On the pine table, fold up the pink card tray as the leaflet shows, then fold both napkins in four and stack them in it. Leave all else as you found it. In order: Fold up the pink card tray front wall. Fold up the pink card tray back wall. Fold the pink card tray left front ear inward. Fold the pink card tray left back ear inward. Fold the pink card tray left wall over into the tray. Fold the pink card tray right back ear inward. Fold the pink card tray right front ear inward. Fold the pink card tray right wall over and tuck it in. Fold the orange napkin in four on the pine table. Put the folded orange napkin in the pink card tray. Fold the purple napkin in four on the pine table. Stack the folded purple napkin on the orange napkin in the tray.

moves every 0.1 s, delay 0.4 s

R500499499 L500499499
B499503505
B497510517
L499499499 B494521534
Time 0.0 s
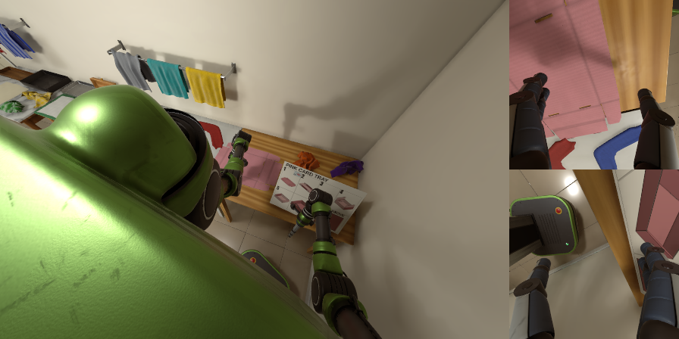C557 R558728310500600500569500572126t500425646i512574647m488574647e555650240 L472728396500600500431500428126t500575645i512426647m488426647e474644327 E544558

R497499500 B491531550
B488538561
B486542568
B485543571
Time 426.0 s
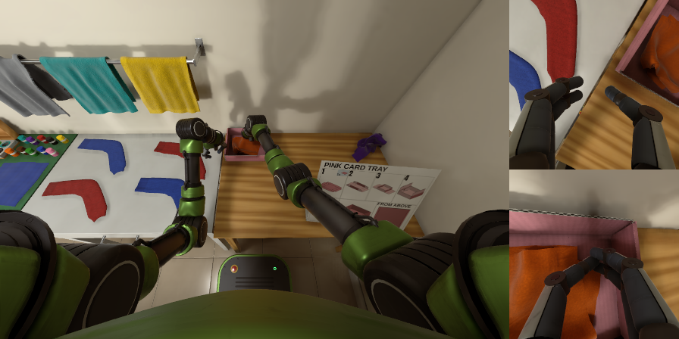C557 R504685425533580550593462499000t500498644i512503646m488503646e530620316 L452659376481596520591509542032t500525645i512476647m488476647e445649284 E500557

R498495496500500501500
R495490492499500503500
R491484488498500505500t500501499m500499500
R489480484497501507500i500499499
R486478482497501508500
R483479479497501509500
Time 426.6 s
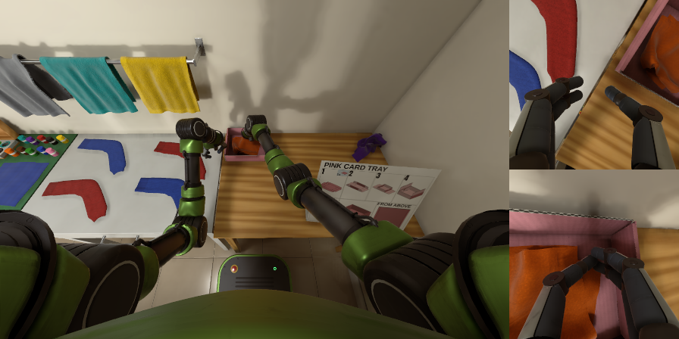C557 R503684424532581550593463499000t500496644i512504647m488505646e530621315 L452659376481596520591509542032t500525645i512476647m488476647e445649284 E500557

R481482478497501509500
R479486477496501510500
R477491477496501511500
R476495477496501511500
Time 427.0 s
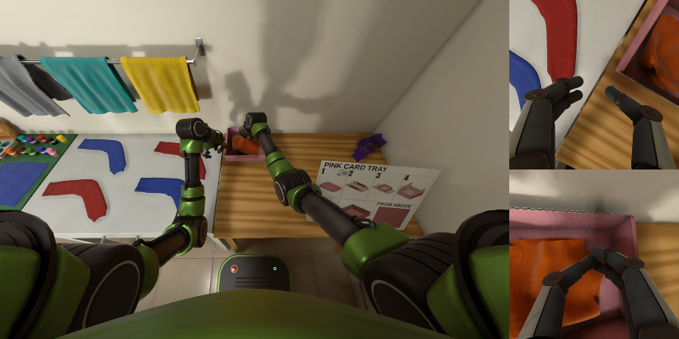C557 R498677420526584547596471500000t500496644i512504646m488504646e531626312 L452659376481596520591509542032t500525645i512476647m488476647e445649284 E500557

R474498477496501511500
R474499477496500510500
R474499478497500510500
R475499479497500509500
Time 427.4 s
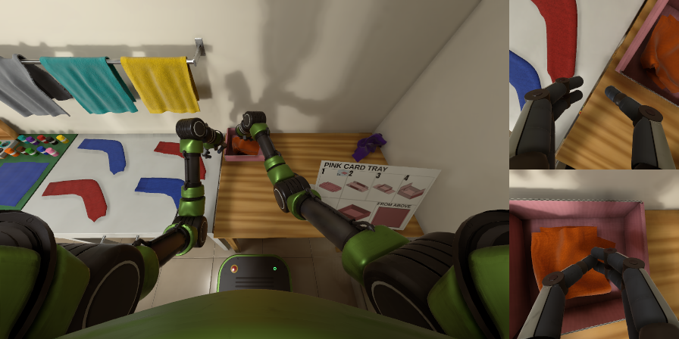C557 R491674413516589543598482500000t500496644i512504646m488504646e531630308 L452659376481596520591509542032t500525645i512476647m488476647e445649284 E500557

R477500481497500509500
R479499484498500508500
R485500488
R492500493499500503500
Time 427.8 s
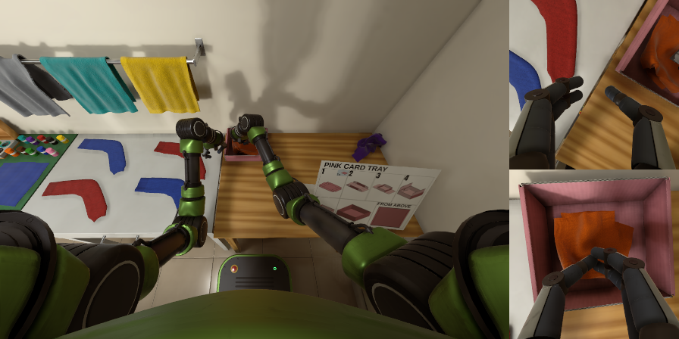C557 R482674406507592540600493500000t500496644i512504646m488504646e530633304 L452659376481596520591509542032t500525645i512476647m488476647e445649284 E500557

hold
hold
hold
hold
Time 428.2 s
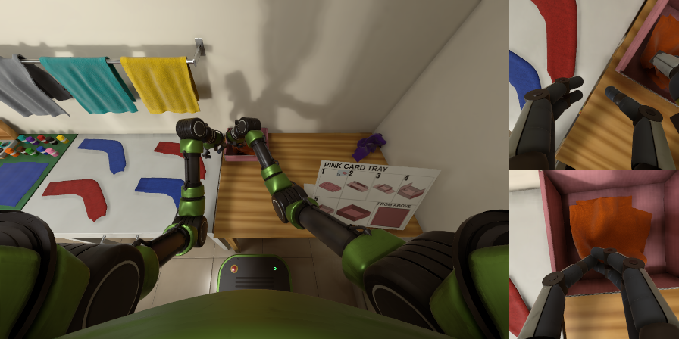C557 R477674402501593538600499500000t500496644i512504646m488504646e529634302 L452659376481596520591509542032t500525645i512476647m488476647e445649284 E500557

hold
R501498499
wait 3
R501505500499500501500
R501511500498500502500
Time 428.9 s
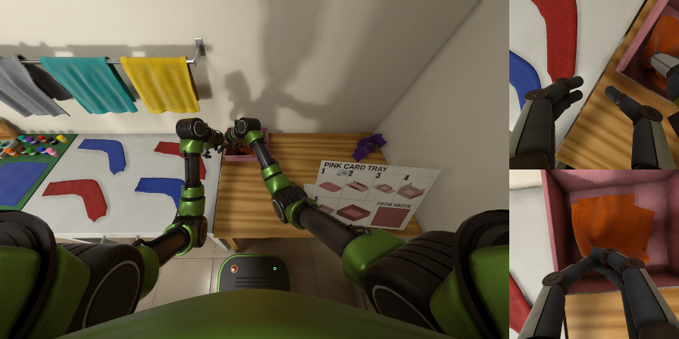C557 R476674401500593537600500500000t500496644i512504646m488504646e529634302 L452659376481596520591509542032t500525645i512476647m488476647e445649284 E500557

R502516501496500503500
R502518500496500503500
R502518501496500503500
R501518500496500503500t500508496i500494497m500494497
R501515500t500510495i500492496m500493496
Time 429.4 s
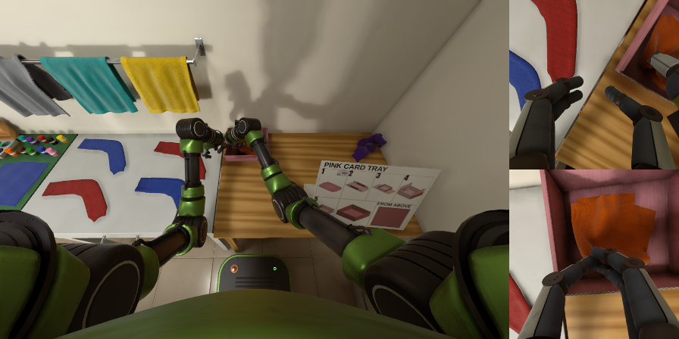C557 R477676402499593536600501500000t500496644i512504646m488504646e530634303 L452659376481596520591509542032t500525645i512476647m488476647e445649284 E500557

R500512499t500508497i500493498m500494498
R500509499i500494498m500495498
R500507499i500493498
R501507499
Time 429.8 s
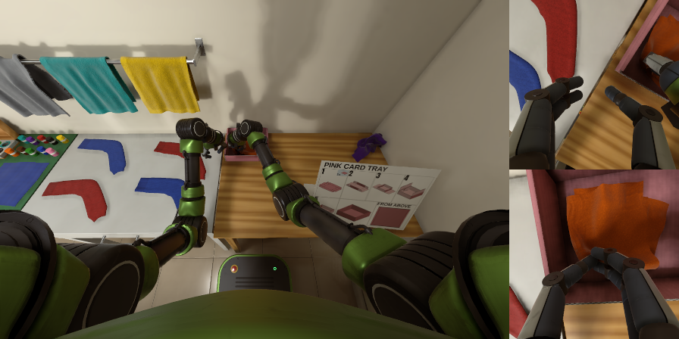C557 R477682402496595532600504500000t500497643i512504646m488504646e530632304 L452659376481596520591509542032t500525645i512476647m488476647e445649284 E500557

R501506499
R501505499
hold
hold
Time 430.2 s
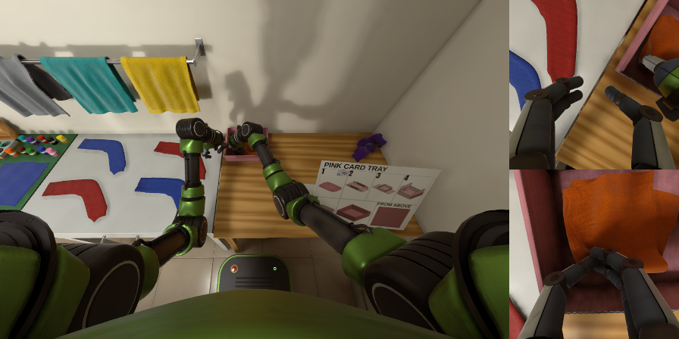C557 R477686402496595531600505500000t500498644i512503646m488504646e530632305 L452659376481596520591509542032t500525645i512476647m488476647e445649284 E500557

hold
hold
hold
R501489499
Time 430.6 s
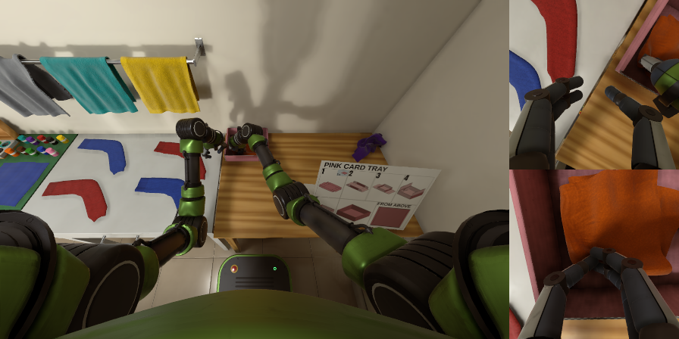C557 R477687402496595531600505500000t500498644i512503646m488503646e530632305 L452659376481596520591509542032t500525645i512476647m488476647e445649284 E500557

R501478498
R502466498
R504461496
R508460494t500508496i500493496m500494497
R514461491501500499500t500510495i500491495m500492496
R525464486502500498500t500512494i500490495m500491496
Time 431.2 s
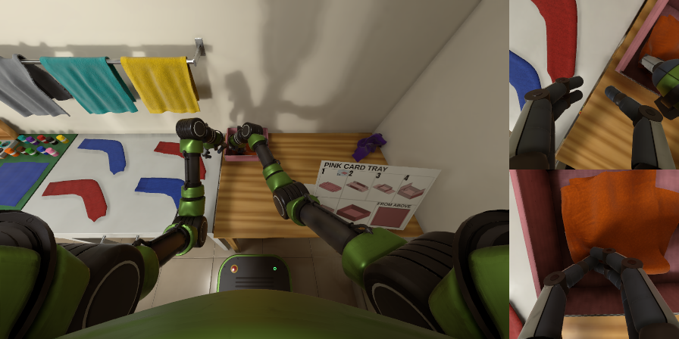C557 R477684402496595531600505500000t500498644i512503646m488503646e530632304 L452659376481596520591509542032t500525645i512476647m488476647e445649284 E500557

R537466481502500497500t500509495i500492496m500492496
R546470477502501496500t500510495i500491496
R550473475501501496500t500511494i500490495m500491495
R551477474500500495500t500509495i500491496m500492496
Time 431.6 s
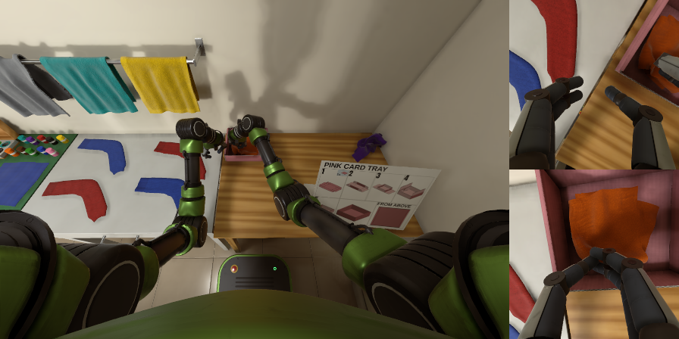C557 R479671400496595532600504500000t500498644i512503646m488503646e532634303 L452659376482596520591509542032t500525645i512476647m488476647e445649284 E500557

R549479475499500495500t500504498i500495498m500496499
R548482477499500495500t500499500i500499499m500499500
R546485478498500495500t500498501i500501500m500501501
R544487479498500495500t500498500m500501500
